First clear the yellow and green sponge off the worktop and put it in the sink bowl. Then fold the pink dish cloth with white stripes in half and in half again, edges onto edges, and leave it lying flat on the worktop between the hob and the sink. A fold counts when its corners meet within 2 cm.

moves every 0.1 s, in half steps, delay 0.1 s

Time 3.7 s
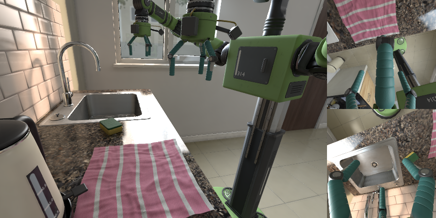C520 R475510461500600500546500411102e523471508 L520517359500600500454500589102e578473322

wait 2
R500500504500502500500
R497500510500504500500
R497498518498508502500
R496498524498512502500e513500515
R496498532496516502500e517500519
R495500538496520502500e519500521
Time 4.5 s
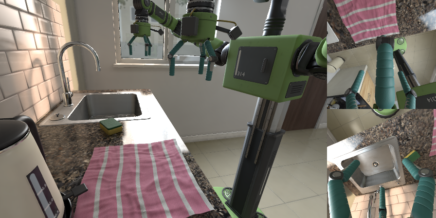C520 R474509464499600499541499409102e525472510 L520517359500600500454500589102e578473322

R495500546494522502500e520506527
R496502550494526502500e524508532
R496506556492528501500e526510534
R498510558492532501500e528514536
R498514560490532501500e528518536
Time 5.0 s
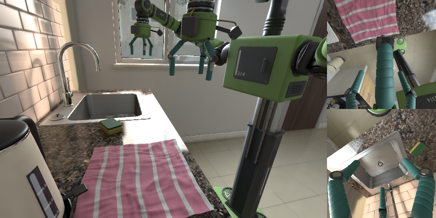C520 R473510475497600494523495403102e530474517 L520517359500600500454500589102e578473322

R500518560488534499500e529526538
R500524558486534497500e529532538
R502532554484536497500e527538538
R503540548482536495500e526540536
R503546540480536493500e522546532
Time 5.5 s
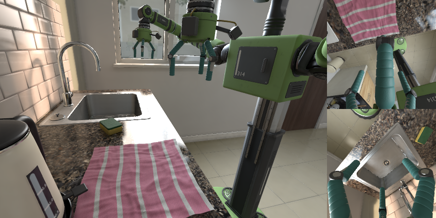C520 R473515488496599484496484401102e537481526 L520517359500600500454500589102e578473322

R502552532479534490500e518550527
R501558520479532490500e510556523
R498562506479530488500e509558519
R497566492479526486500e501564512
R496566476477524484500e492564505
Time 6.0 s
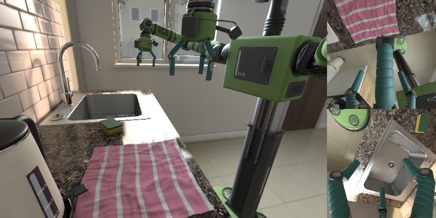C520 R473526493497595470472470409102e539491531 L520517359500600500454500589102e578473322

R493566461477520484500e486562497
R492562445479516484500e481560491
R489558431481514485500e471564484
R490550417483510485500e464552475
R489542405485506485500e458540469
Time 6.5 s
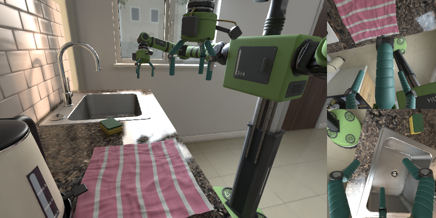C520 R471542483503588453453460421102e534508528 L520517359500600500454500589102e578473322

R489532397489502485500e457530463
R490524393491500487500e451526456
R490514389495498490500e451518452
R492508391499498492500e451506450
R496502393502496494500e450498446
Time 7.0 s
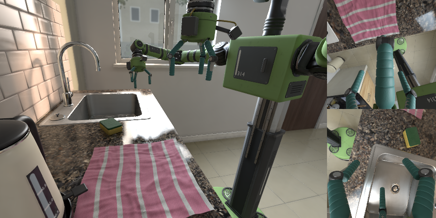C520 R469548459512584447448460425102e523513518 L520517359500600500454500589102e578473322

R499500400506494496500e450488444
R499498408510492499500e454478445
R500496420514490501500e458472445
R497494432518490503500e462464445
R496494444520492505500e466460447
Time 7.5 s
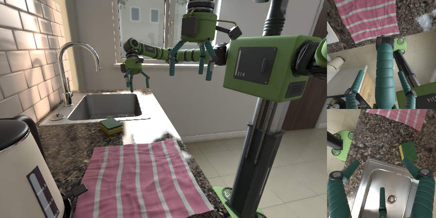C520 R469548438516587454451466419102e513508506 L520517359500600500454500589102e578473322

R493492455522492508500e472454448 Le500498500
R490490467524494508500e477454452
R488486477525494510500e481452455
R485484485525496512500e487448459
R485482491523498514500e491446463
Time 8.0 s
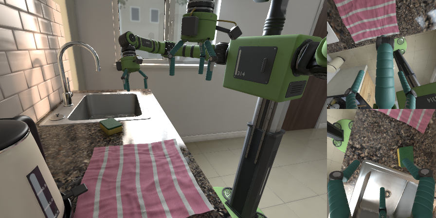C520 R467546429513595471458479412102e508498495 L520517359500600500454500589102e578473322

R484480497523500514500e494452468
R482478503521500514500e496458472
R482478505519500511500e498458472
R483480507517502511500e502460478
R483480507513502511500e501468482
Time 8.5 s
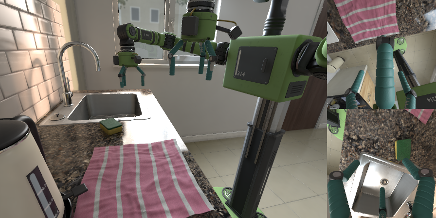C520 R463541429504599488460490409102e507488488 L520517359500600500454500589102e578473322

R487482507511502509500e503476488
R489484507510502507500e501482488
R492488505508502505500e503482490
R494492504
R496496502502500502500
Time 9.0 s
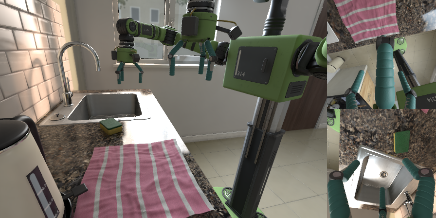C520 R460537430498600496458495409102e507483486 L520517359500600500454500589102e578473322

hold
hold
R498506494500506500500
R493514483500514500500
R486528469500526500500
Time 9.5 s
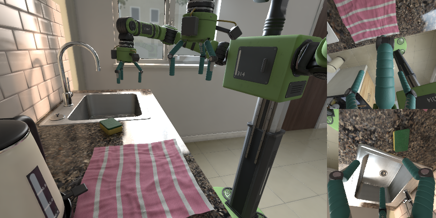C520 R460537430497600496457495410102e507483485 L520517359500600500454500589102e578473322

R481538459498534500500
R477544452498540502500
R475546452498542502500
R475546450498542502500
R475546450496542502500
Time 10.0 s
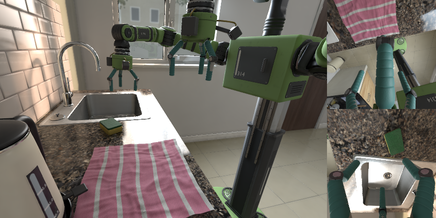C520 R455546421495600496434494425102e504487474 L520517359500600500454500589102e578473322

R477546450496542502500
R475544450498542502500
R475544450498542502500
R475544450498542502500
R477546450498542502500
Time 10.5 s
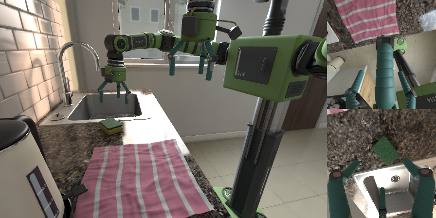C520 R450556409494600496413493451102e503494459 L520517359500600500454500589102e578473322

R477542452498540502500
R481536461498532502500
R486524473498524502500
R493514485
R496504494500506500500
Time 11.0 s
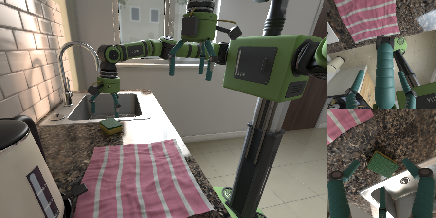C520 R446564401492600497403492475102e505501445 L520517358500600500454500589102e578473322

hold
R500500500500500500500
hold
hold
hold
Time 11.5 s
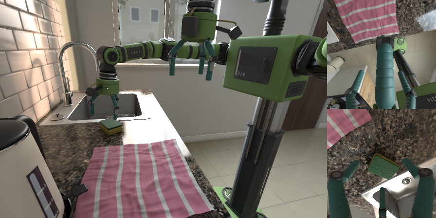C520 R446565400492600497403492476102e505501445 L520517359500600500454500589102e578473322

hold
hold
R503508508500502500500
R507520517
R508538529500504500500
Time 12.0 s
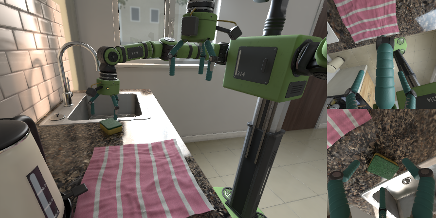C520 R446566401492600497403491477102e505501447 L520517358500600500454500589102e578473322

R508550531
R504558522
R501556510500502500500
R498546500
R498532498500500500476
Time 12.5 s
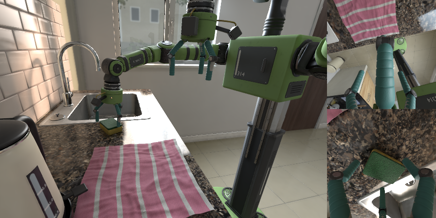C520 R447578406492600497403491479102e503506452 L520517359500600500454500589102e578473322

R498518498
R500510500498500500460
R500506500500500500467
R500506502
hold
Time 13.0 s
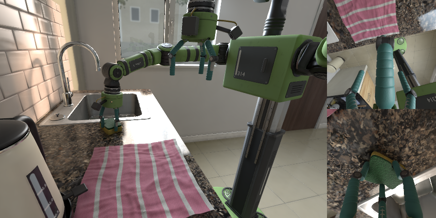C520 R447580405492600496403491479060e504507451 L520517359500600500454500589102e578473322

R498504500
R498492500
R500476502
R500454500
R500438500
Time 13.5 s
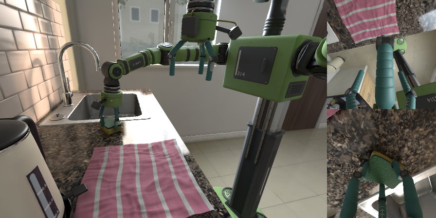C520 R447577405492600497403491479059e503505452 L520517359500600500454500589102e578473322

R500438500
R500452500
R500474500
hold
R500498500
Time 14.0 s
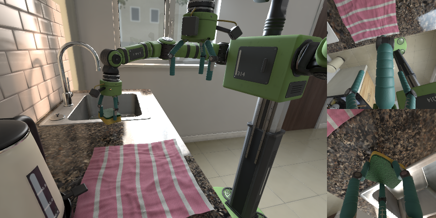C520 R446567405492600497403491479059e503500453 L520517359500600500454500589102e578473322

hold
hold
R501500514
R500502532
R500502562e493482564
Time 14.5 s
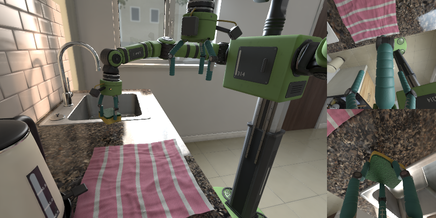C520 R447567407492600497403491478059e503499455 L520517358500600500454500589102e578473322

R498502588e498478588
R498502610
R499502622
R501502626
R501502626
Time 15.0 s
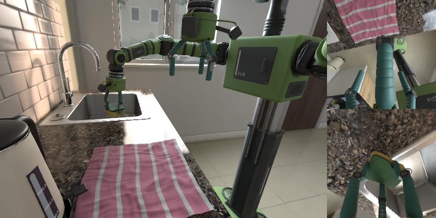C520 R446567428492600497403491479059e503496472 L520517359500600500454500589102e578473322

R499504626
R499510624
R500524616
R500542606
R500568590
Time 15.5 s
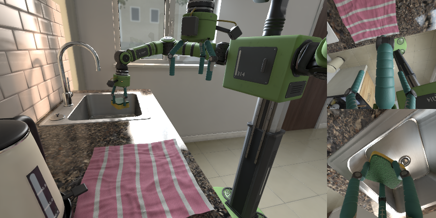C520 R446570455492600497403491479059e507497493 L520517359500600500454500589102e578473322

R499588574e510534525
R498604552e500538504
R500614534
R501620518
R499624508
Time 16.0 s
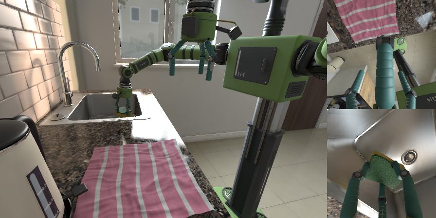C520 R446594469492600497403492479059e508508497 L520517359500600500454500589102e578473322

R500622502
R500616500
R500600500
R500580498
R500554500
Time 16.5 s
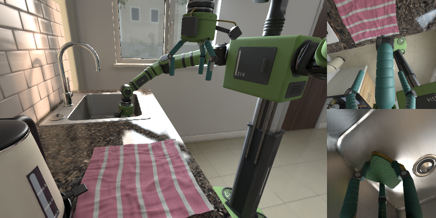C520 R446619470492600497403492479059e507524487 L520517359500600500454500589102e578473322

R500532500500500502529
hold
R500508500
hold
hold
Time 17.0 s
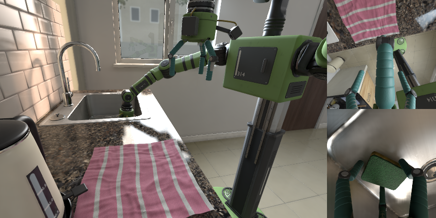C520 R446623470492600497403491479088e508528484 L520517359500600500454500589102e578473322

hold
hold
hold
R500486500 L500500500500472500500
R500472500 L500500500500442500500
R500444500 L500500500500410500500
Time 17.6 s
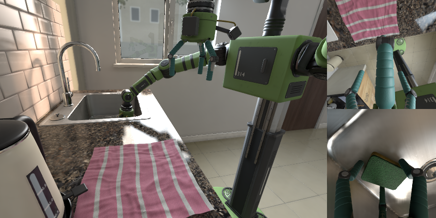C520 R446621470491600497403491479088e508526486 L520517359500600500442500581102e578473322

R502424500 L500500500500392500500
R500400500 L500500500500378500500e508476507
R500390500500500498495 L500498500500370500500
R500386500 L500500502500368500500
R502386500500500498493 L500500500500368500500
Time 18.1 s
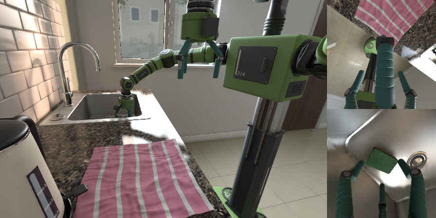C520 R446600470492600497403491479083e508511496 L520517359500600500400500503102e580468324

R502388498e512440531 L500500500500368500500e511474511
R505394492500500500496e510444525 L500500500500368500500
R516412477 L500498500500368500500
R529432460500500498497 L500500500500368500500
R543460437 L500500500500368500500
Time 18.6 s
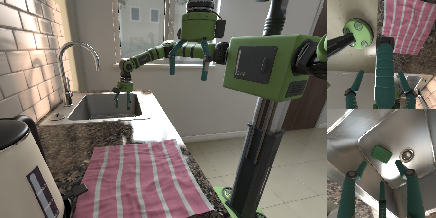C520 R449578466492600497403491479070e511500502 L520517359500600500446500416102e582462326

R552478419500500496497 L500500500500368500500e513472519
R561492408 L500500500500368500500
R565494404500500496496 L500500500500370500500
R567496405e484482465 L500500500500376500500
R567496405500500496500 L500502498500390500495
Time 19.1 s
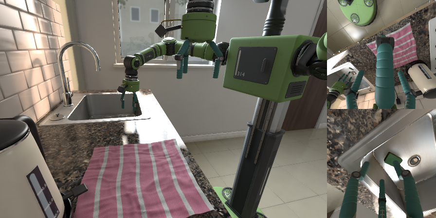C520 R462575447494600497403493479063e509496498 L520517359500600500542500409102e584457331

R565496404502500496497 L501518486500418500500
R565496404500500496494 L500538470500446500486
R565496404 L501560454500460500500
R565496404500500498497 L500574442500460500491
R565496404 L502582438500456500500e503536460
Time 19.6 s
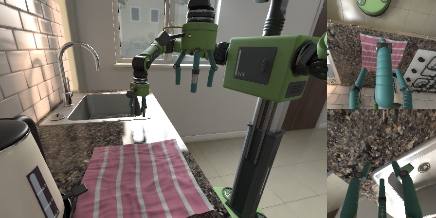C520 R476574426495600498402495479054e506493487 L520526352500600500580500440079e585458329

R565496404502500496497 L503582436500456500492e501550452
R565496404 L503584436500456500500e500562446
R565496404500500496496 L501582436500456502491e501560452
R565496404 L501584436498456502500e501562456
R565496404500500496497 L500582438498456500492e503560462
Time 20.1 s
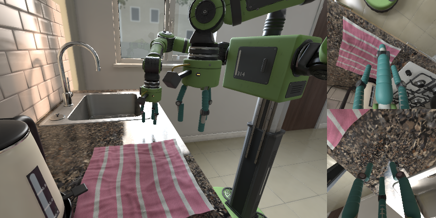C520 R491573404497600499402497479047e503492470 L520545338500600500596500471062e585470318

R565496404 L500582438500454500500e503566462
R565496406 L501582436500454500492e502560470
R563498410500500498500 L501584436500454500500e504558474
R556498420500500498497 L500580438498456500495e504560476
R542496439 L502572446498462500500
